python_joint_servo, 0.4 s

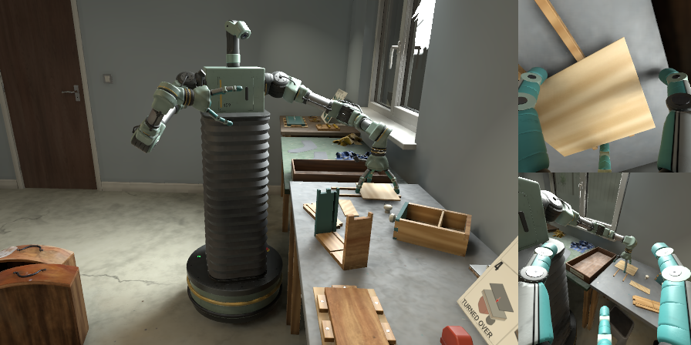R joints 49 31 -20 106 -84 97 -140, 416 -67 1200, -27 95 -13, 92 21 -34, 142, tips 0 -82 147, 71 41 147, -71 41 147. L joints 45 60 -47 70 102 -104 21, 478 536 833, -1 1 -100, -97 25 1, 142, tips 0 89 142, 80 -46 141, -81 -47 139. Torso joints 408. Base. Camera 1774 -242 1365, -93 20 -31, 21 98 1
right.servo_j([0.851, 0.545, -0.343, 1.850, -1.472, 1.696, -2.441])
right.gripper.move(0.142)
right.move_thumb(0.000, -0.082, 0.147)
right.move_index(0.071, 0.041, 0.147)
right.move_middle(-0.071, 0.041, 0.147)
left.servo_j([0.789, 1.042, -0.814, 1.227, 1.773, -1.808, 0.369])
left.gripper.move(0.142)
left.move_thumb(0.000, 0.089, 0.142)
left.move_index(0.080, -0.046, 0.141)
left.move_middle(-0.081, -0.047, 0.139)
torso.move(0.408)
base.move(0.000, 0.000, 0.000)

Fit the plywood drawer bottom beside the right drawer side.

left.servo_j([0.786, 1.043, -0.815, 1.232, 1.773, -1.807, 0.374])
left.move_index(0.075, -0.043, 0.143)
left.move_middle(-0.077, -0.045, 0.142)
